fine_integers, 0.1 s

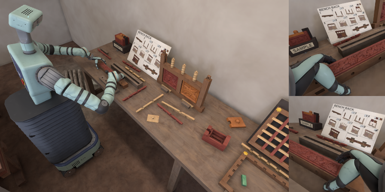R 538 -146 43, 1 50 -87, 100 -1 0, 66, tips 13 0 105, 20 79 105, 5 78 106. L 541 134 22, 0 -50 -87, -100 0 0, 67, tips 13 0 104, 20 -79 105, 6 -79 105. Base. Camera -32 -1125 1001, 46 52 -72, 75 -66 0
53849,-14556,4288,-19385,-19189,-5234,6621,1268,-19,10459,2003,7885,10532,508,7839,10559,54098,13436,2241,19232,-19320,5125,6677,1283,46,10435,2002,-7879,10517,554,-7903,10529,0,0,0

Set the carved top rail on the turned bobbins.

53939,-14564,4233,-19377,-19184,-5239,6336,1268,181,10459,2003,7785,10532,517,7591,10562,54188,13436,2181,19221,-19316,5121,6191,1283,-354,10435,2002,-7575,10517,554,-7697,10529,-8,13,1
